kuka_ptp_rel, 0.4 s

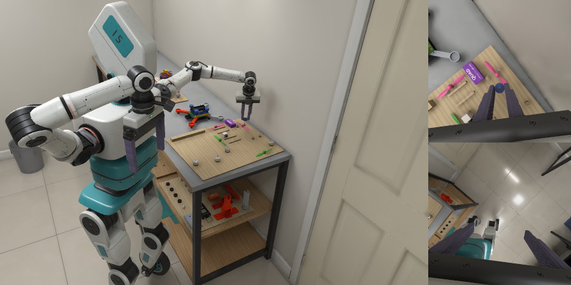R joints 155 42 -113 106 -39 102 -121, 318 -193 403, 0 0 -100, 0 -100 0, 128. L joints 54 96 -64 69 -93 82 94, 280 744 92, -8 15 -98, 87 48 0, 24. Torso joints 395. Base. Camera 881 -875 1020, -37 75 -54, 89 46 3

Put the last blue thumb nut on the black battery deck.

L: PTP_REL {A1 1.92, A2 12.23, A3 -11.05, A4 4.70, A5 8.03, A6 -5.28, A7 4.80}
L: GRIP(0.2)
